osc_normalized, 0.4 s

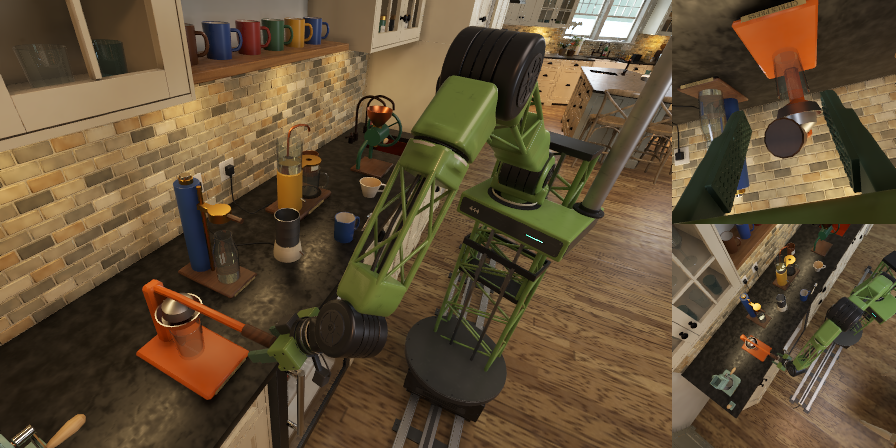R 1016 -51 210, 28 -70 -66, 93 37 0, 60. Base. Camera 1228 359 816, -57 -60 -56, -75 65 6

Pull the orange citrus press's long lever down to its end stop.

[-0.070, 0.180, 0.217, 0.049, 0.013, 0.000, -0.15, 0.000, 0.000, 0.000]
